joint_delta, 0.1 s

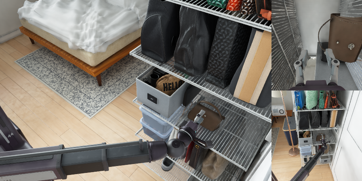R joints -47 138 138 -85 42 -4, 565 750 136, 1 100 6, 1 6 -100, 40. Torso joints 486. Camera 779 116 902, -49 53 -70, 76 65 -4

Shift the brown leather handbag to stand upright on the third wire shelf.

R518488488498518502530
